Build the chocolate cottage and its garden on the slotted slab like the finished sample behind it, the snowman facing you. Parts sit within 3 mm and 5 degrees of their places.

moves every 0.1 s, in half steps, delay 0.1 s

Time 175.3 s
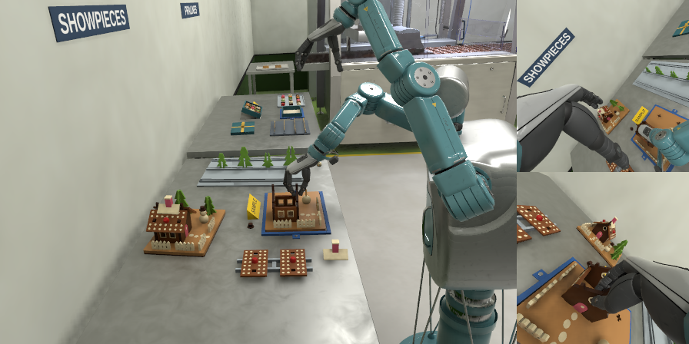C523 R524657558494600501400494502008t515535625i521558626m503558626e595594615 L543553551494600502595506470096t515512623i521394624m504394625e597561505

Rt500497500m501504500
hold
hold
hold
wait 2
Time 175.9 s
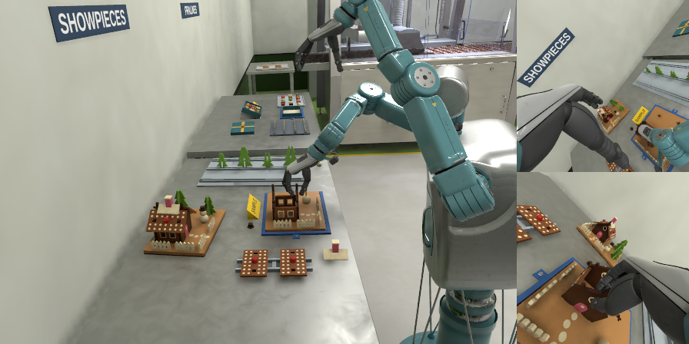C523 R524657558494600501400494502016t515531625i521563626m504563626e595594615 L543553551494600502595506470096t515512623i521394624m504394625e597561505

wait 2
R500496500
R500486500
R500474500
R503462501e510478498
R503454501e512474497
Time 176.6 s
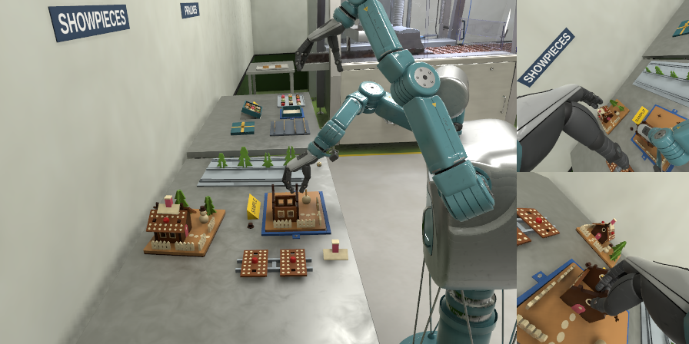C523 R525654558494600501400494501016t515531625i521563626m504563626e596593615 L543553551494600502595506470096t515512623i521394624m504394625e597561505

R502458499e510478498
R502468499
R500480500
R500490500
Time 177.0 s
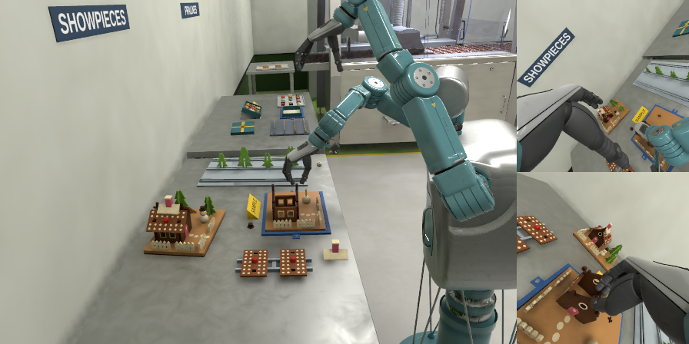C523 R525646558494600501400494502016t515531625i521563626m504563626e598588615 L543553551494600502595506470096t515512623i521394624m504394625e596561505

hold
R500500500
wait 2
Rt500499500i500502500
Rt499490501i501512502m500507501
Rt499474502i502527502m501521503
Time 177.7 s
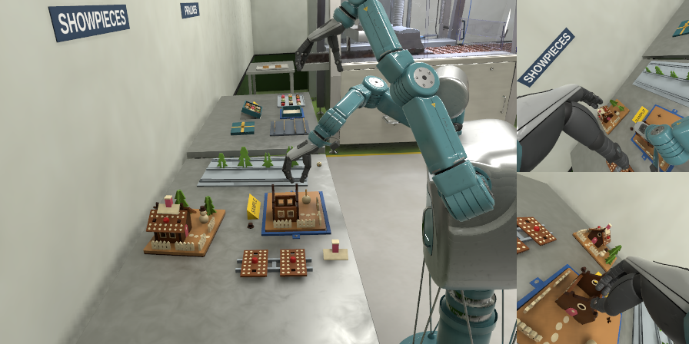C523 R525645558494600501400494502017t515531625i521564626m504563626e598588615 L543553551494600502595506470096t515512623i521394624m504394625e596561505

Rt500467500i502533500m502535501
Rt501467497i502530496m502535498
Rt501478496i501518496m502524497
Rm501511498
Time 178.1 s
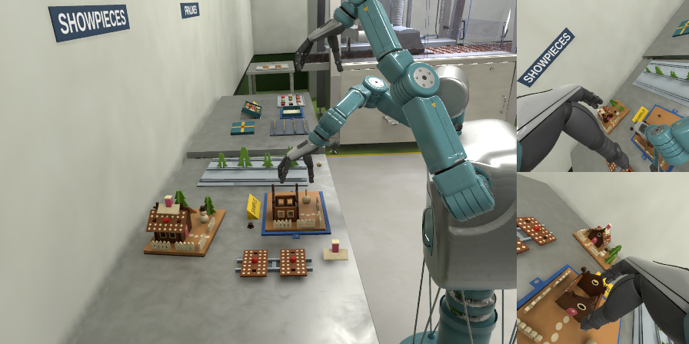C523 R525645558494600501400494502089t515495625i523600626m506600627e598588615 L543553551494600502595506470096t515512623i521394624m504394625e596561505

hold
hold
hold
R501500502t500510502i500494501m500495500
R503502507t500516502i500488501m500489500
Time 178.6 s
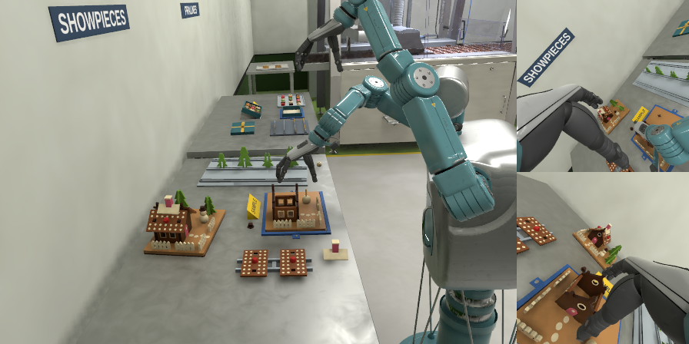C523 R525645558494600501400494502096t515488623i524605624m507606626e598588615 L543553551494600502595506470096t515512623i521394624m504394625e596561505

R507504525t500516501i500488501m500489500
R512508545499502498500t500511500i500489500m500489500
R519514571t500509500i500489500m500488500
R525520590499502498500t500512500i500490500m500488500e545510565
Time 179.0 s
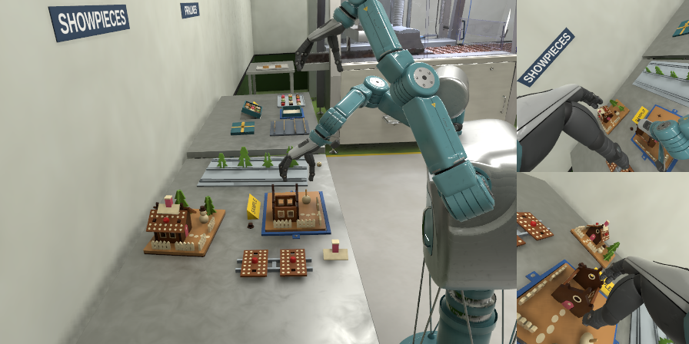C523 R527647567494600500400494502067t516507625i523588626m507590626e602590622 L543553551494600502595506470096t515512623i521394624m504394625e596561505

R529524603499504498500t500512500i500489500m500488500e555514569 Le503500501
R529524608501504497500t500510500i500489500m500488500e559518568
R529526608501504497500t500499500i500496500m500495500e560526565
R529524608501504497500t500503499i500498499m500497499e565526561
